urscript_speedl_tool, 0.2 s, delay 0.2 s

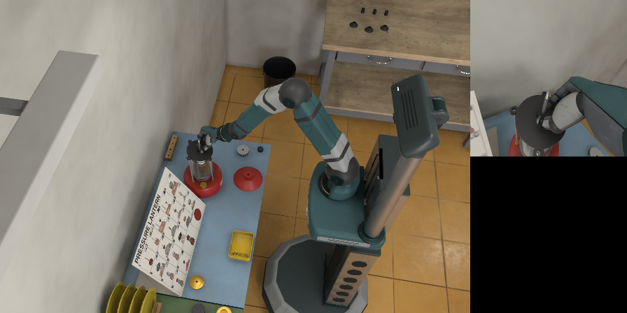R -147 1496 1115, -44 87 -23, -47 0 88, 11, tips 16 28 124, 15 64 125, 7 44 63. Base. Camera 1763, 0 81 58, 100 0 0

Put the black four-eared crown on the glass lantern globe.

speedl(in_tool([0.001, -0.002, 0.002, -0.04, 0.10, 0.08]), a=5)
rq_move(255)
set_thumb([0.000, 0.000, 0.000])
set_index([0.000, 0.000, 0.000])
set_middle([0.000, 0.000, 0.000])
set_base([0.000, 0.000, 0.00])
